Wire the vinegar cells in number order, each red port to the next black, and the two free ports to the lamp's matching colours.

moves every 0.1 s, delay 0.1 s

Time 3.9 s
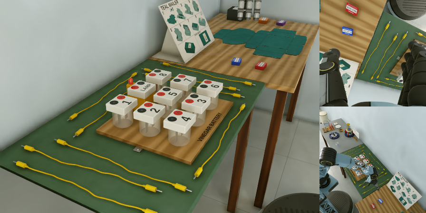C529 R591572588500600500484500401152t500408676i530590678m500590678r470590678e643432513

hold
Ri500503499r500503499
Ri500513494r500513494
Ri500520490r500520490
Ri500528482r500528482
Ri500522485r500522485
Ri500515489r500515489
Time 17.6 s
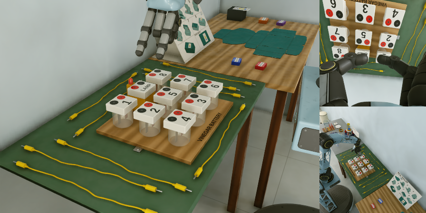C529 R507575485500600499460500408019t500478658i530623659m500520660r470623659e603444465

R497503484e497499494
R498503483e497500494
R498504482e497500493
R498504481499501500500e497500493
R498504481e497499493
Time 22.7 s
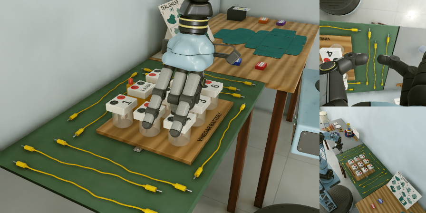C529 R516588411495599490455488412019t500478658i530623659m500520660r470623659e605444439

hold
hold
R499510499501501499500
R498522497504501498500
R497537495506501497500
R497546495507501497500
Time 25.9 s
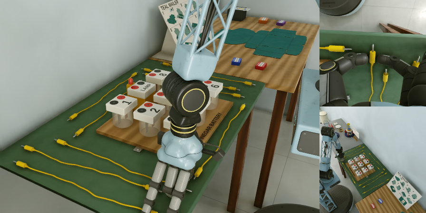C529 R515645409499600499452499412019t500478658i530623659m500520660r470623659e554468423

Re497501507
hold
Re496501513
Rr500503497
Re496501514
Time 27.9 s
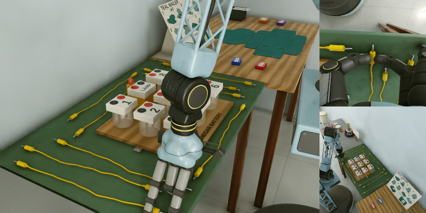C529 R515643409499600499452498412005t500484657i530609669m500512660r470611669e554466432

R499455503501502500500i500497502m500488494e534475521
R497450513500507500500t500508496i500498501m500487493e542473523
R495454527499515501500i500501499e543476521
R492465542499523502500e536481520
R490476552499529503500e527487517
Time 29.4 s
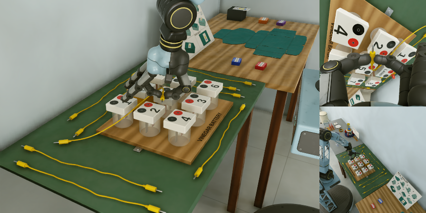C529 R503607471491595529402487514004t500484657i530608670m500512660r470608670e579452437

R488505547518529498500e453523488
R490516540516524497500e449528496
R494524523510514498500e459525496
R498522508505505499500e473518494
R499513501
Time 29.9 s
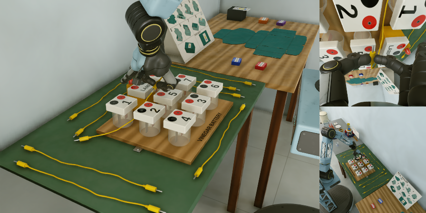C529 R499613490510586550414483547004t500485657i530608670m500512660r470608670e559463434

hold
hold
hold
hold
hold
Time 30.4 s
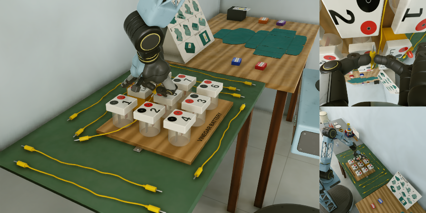C529 R498615490510585551414482547004t500485657i530608670m500512660r470608670e558463434

hold
R500505499
R499510498501500500500
R498512498
R497511497501500499500
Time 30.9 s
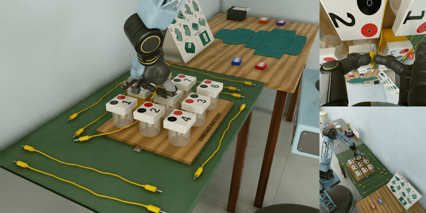C529 R498617490510585552413482547004t500485657i530608670m500512660r470608670e556465433

R498508496
R497505494
R497498493
R497492492
R497489490
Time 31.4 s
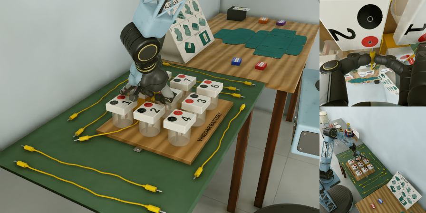C529 R497620487511584553414482547005t500484657i530608670m500512660r470608670e553467431

R496489489499499501500
R495491490
R495493490
R495496491499500500500
R496497491
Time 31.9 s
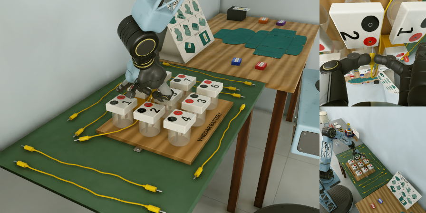C529 R495615482510585552413482547005t500484658i530608670m500512661r470608670e556465430

R498495495
R499493498i500499500m500486491r500499500
R501490502
R500489503r500498501
R492492504499500498500i500496502r500495503
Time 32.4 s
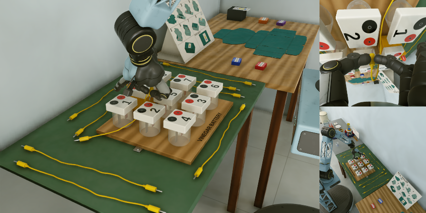C529 R494612481510585551414482547005t500484658i530607671m500512660r470607671e559463431

R482497505498501497500i500494504r500494503
R471500508498501495500
R463500510497501494500
R459499511496501493500i500499500r500496502
R460500512496501493500i500502499r500495502
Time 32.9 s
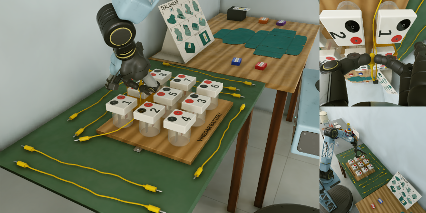C529 R481610484517586548413491549005t500484658i530601674m500512660r470600674e548470436

R467500509497501495500
R476500507498501497500i500499500r500497501
R488499504i500501499r500498501
R496500502
Ri500498501
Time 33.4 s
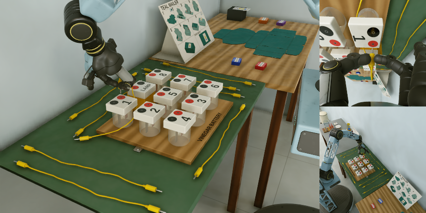C529 R468610487525586544414499550005t500484658i530602673m500512660r470595676e540478440

hold
hold
hold
R501504500501500499500
R502508500
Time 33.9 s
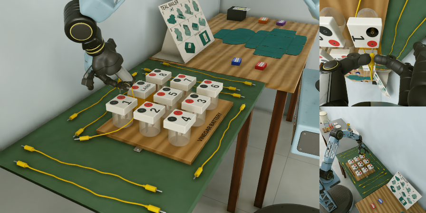C529 R468610487524586544413499550005t500484658i530600675m500512660r470594677e539478440

R501511500502500499500
R501510500502500499500
R500509500
R500507500
hold
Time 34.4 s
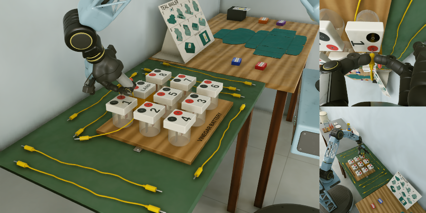C529 R469615488526585546414499550005t500484658i530600675m500512660r470594677e536481438

hold
hold
Rt500510494m500483489r500502499
R500501500t500516490i500501499m500474482r500504498
R500503501t500519487i500500499m500470477r500502499
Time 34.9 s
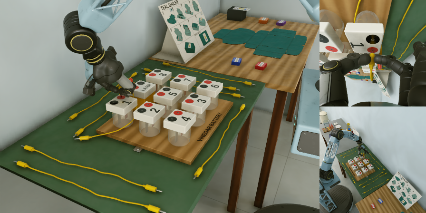C529 R469616488526585546413499550005t500484658i530600675m500512660r470595676e536481438

R501506501t500520487i500499500m500469477
R501508501i500497501r500499501
R500509501i500496502r500498501
R500509501i500496502
R500511501
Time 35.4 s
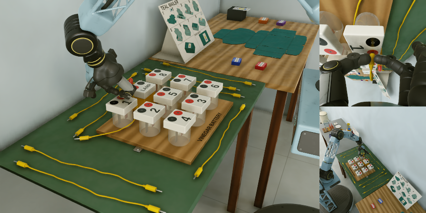C529 R469618488526585546414499550005t500484658i530596676m500512660r470595676e535482438

hold
R501505501
hold
hold
R501501501499500501500t500511494m500482490
R501499502497500502500t500500499m500499500
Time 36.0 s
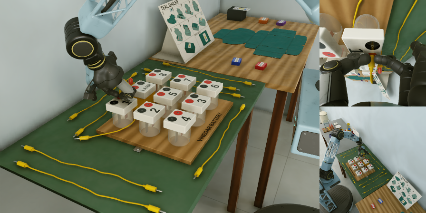C529 R469620488526585546413499550005t500484658i530595676m500512660r470595676e535483439

R502494502493500504500t500499500m500501500
R502490503490500506500
R502487504488500507500t500498500m500501500
R501487504488500507500t500498500m500501500
R501487504488500507500t500494500i500502499m500505500r500502499
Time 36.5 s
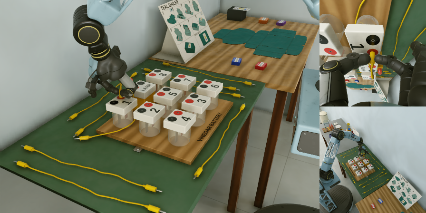C529 R469616488518593533413499550009t500482659i530595676m500514661r470595676e543475448

R501489503489500506500t500495499i500515492m500506499r500516492
R500494502t500497499i500519489m500504499r500520489
R500498501i500519488r500518489
Rt500501500i500516489r500511492
Ri500512491r500510492
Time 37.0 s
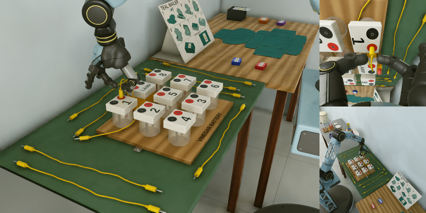C529 R469613489512597522413499550017t500478657i530614665m500519660r470614666e547471454

Rr500509492
Ri500504497
Rt500503500m500497500r500504496
R501500501t500505500m500495500
hold
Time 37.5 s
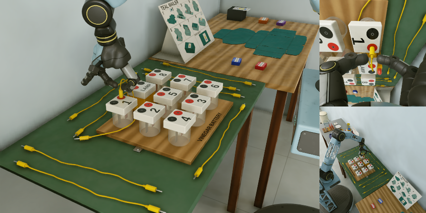C529 R469613489512597522413499550015t500480658i530623659m500518660r470624657e547471454

Rt500504500m500495500
Rt500504500m500495500
Rm500495500
Rt500504500m500495500
Rt500504500m500495500
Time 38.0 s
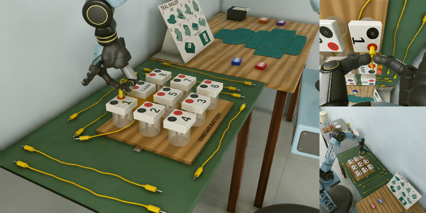C529 R469613489512597522413499550002t500485658i530623659m500510660r470624657e547471454

R500502501t500504500m500501500
R500506501t500503498i500501499m500494497r500498502
R501510501i500499500r500497503
R501512501t500503498i500499501m500492497r500496504
R501512501i500499501r500495505
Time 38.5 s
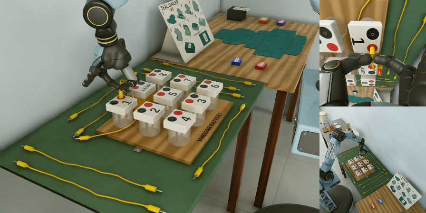C529 R469614489512597522413499550001t500486657i530620661m500510659r470623658e547471454

R501512501499501500500t500505499m500491497r500494505
Ri500499500r500496503
Rt500506499m500490497r500499501
Ri500499501m500489497r500498501
R501510501t500505499i500501499m500491497r500499501
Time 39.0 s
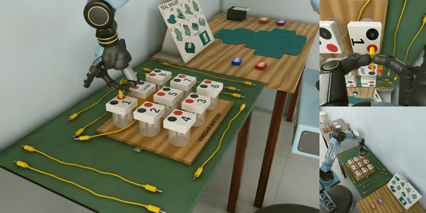C529 R469614489511597521414499551001t500486656i530618662m500510658r470618663e547471455

R501508501t500500501i500503498m500498499r500502498
R501506501t500494501i500504496m500507501r500507494
R501505501t500492502i500508493m500510502r500508493
R501502501t500491503i500505496m500511503
R501500501t500492504i500505496
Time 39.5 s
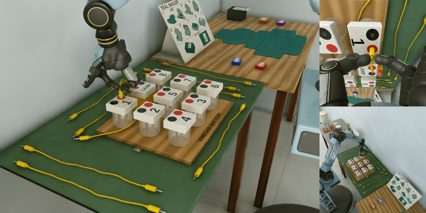C529 R470615489512597521414500551015t500480657i530623659m500518660r470623658e547472455

R500496500t500497501m500502500
R500494500i500501499
R499490498i500501499
R497484496t500501500
R490476489499506502500
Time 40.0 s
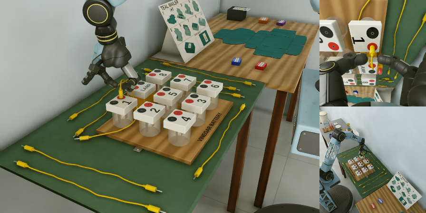C529 R469610489512597521414499551020t500477658i530623658m500520660r470624657e548470454

R479471480498517505500
R469470471497527508500
R464472465497533510500
R462474464497535511500
R462475464498535511500
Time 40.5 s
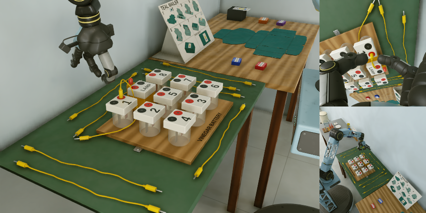C529 R454596474505599513447492585019t500478658i530623658m500520660r470624657e549469447

R466479469500530510500
R474484475501523508500
R484490484501514505500
R493495494500506502500
hold
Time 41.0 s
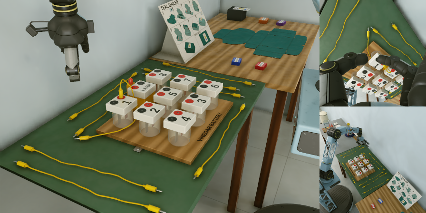C529 R442588462498599513482487598019t500478658i530623658m500520660r470624657e547471439

R501500501500500501500
hold
R501500500500500500500
R500502500
R500506500e500506503
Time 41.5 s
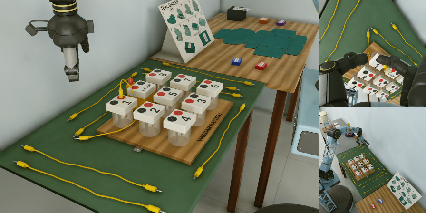C529 R442588462498599512482487598019t500478658i530623658m500520660r470624657e547471439

R500512500e500512503
R500518501e501518502
R500522500e500521500
R501527500e499523500
R500526500e498523500
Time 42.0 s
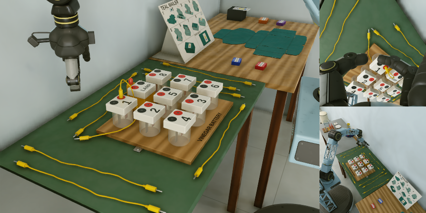C529 R442598462498599512482487598019t500478658i530623658m500520660r470624657e547480440

R500523500e499522500
R500521500e500521500
R500520500e501521500
R500520500e501521500
R500521500e500521500
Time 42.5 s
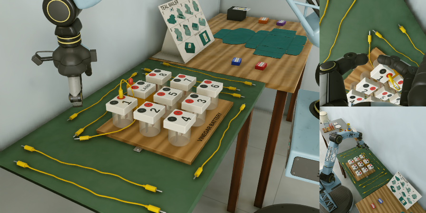C529 R442610462498599512482487598019t500478658i530623658m500520660r470624657e547491440

R500520500e500520500
R500520501e500520500
R500520501e500520500
R501520500e500520500
R500519500e501520500
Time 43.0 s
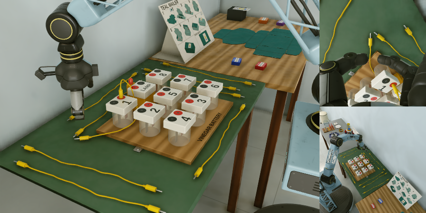C529 R442621463498599512482487598019t500478658i530623658m500520660r470624657e547502440

R500520500e501521500
R500521500e500522500
R500521500e501521500
R500516500e502520500
R500510500e502515500
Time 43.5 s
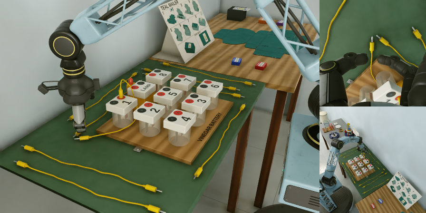C529 R442631462498599512482487598019t500478658i530623658m500520660r470624657e547513440

hold
R501501500
hold
hold
hold
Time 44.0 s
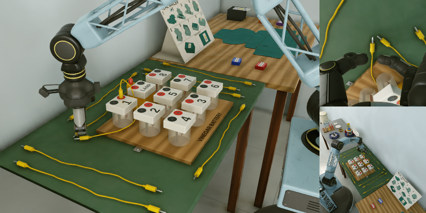C529 R442632462498599512482487598019t500478658i530623658m500520660r470624657e548514440

R499509501
R499518503500499500500
R499525503
R499525503
R499521503
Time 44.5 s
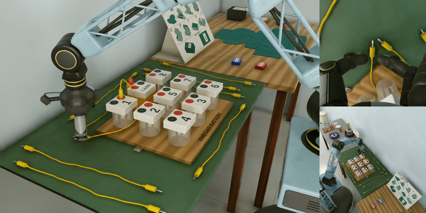C529 R442641463498599512481487597019t500478658i530623658m500520660r470625657e544518440

R500516503
R501507501
R500502500
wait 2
Rt500502500m500497500
R500502501t500504500m500495500
hold
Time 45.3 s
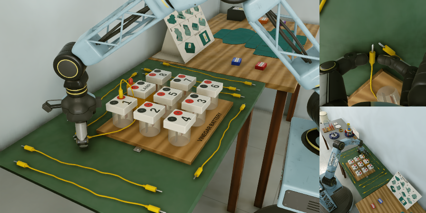C529 R442645464498599512481488597018t500478657i530623658m500520660r470625657e542519440

Rt500503501m500495500
Rt500503501m500495500
Rm500495500
Rt500498500m500499499
Rt500501499i500499500m500495497r500497503
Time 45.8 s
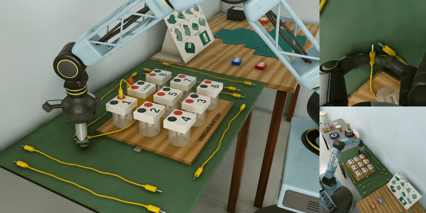C529 R441645464497599512481488597008t500483658i530623658m500514660r470625657e542519440

Rt500504497i500496504m500491494r500493506
Rt500507496i500492506m500488493
R501499500i500492506r500492506
R501495500t500506498i500492506m500492496r500492506
R501485499t500504499i500492505m500494498r500492506
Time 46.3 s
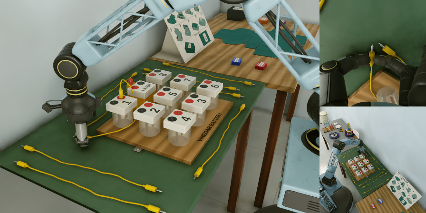C529 R442645464498599512481487597005t500483656i530614665m500511659r470616664e543519440

R502473498r500492505
R507457500499499500500t500506498i500497502m500492497r500493504
R512446502i500495503m500491495r500495503
R515439504500499500500t500507497i500495503m500490495r500493504
R516438504t500508496i500496502m500488494r500493504
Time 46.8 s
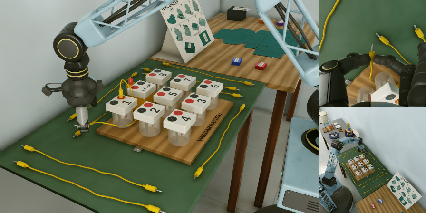C529 R444629464497599512480488597005t500484657i530607670m500512660r470606670e551512441

R518438504500499499500i500496502
R520440503499497499500i500496502m500487493r500495502
R530449494497494498500i500495503r500495502
R538460485495490498500i500495502
R534475475493486497500
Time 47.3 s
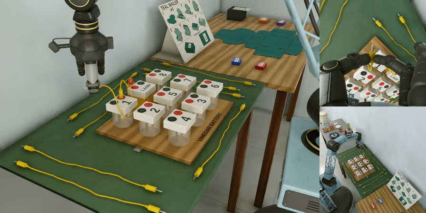C529 R458596464497600509474491596005t500484658i530599674m500511660r470597675e573498443

R523487473492484496500
R512497496494486497500t500509495i500498501r500498501
R511499527497489498500
R518499549499491499500
R527498553500492499500
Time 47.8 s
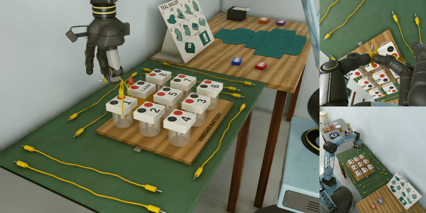C529 R467591461499600500453500588005t500484658i530596676m500512660r470595676e579495446

R532489550500492500500
R529476543500491500500
R523457529501491500500
R516444516501492499500
R515439509501492499500t500507497m500490495
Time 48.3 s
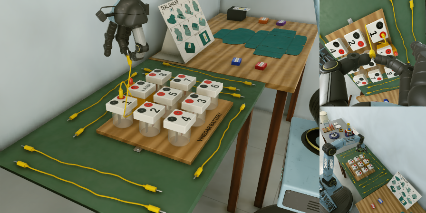C529 R482578485499600500439500579000t500488656i530595676m500506657r470595676e593491451

R518443509500492499500
R531457512500492499500
R541478515501492499500m500490495
R535513509506492497500t500506497
R520535502510493495500t500507497
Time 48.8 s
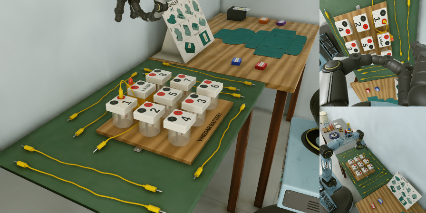C529 R497557492500600501428499569000t500488656i530595676m500506658r470595676e607487450

R505529497t500505498i500495502m500492496r500495502
Rt500501500i500492503m500498499r500491503
Rt500499500i500500499m500501500r500501500
R499500500500499499500t500499500i500510496r500510496
Ri500515493r500516493
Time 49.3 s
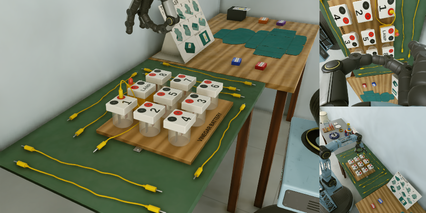C529 R500566491503600509424497565000t500487657i530591678m500507659r470591678e607487450

R500500500500500500500i500514493r500513493
Rt500502499i500510494m500496498r500510494
Rt500505497i500505497m500492495r500505497
Rt500507496i500498501m500489493r500498501
R496505496t500505497i500499501m500493495r500499501
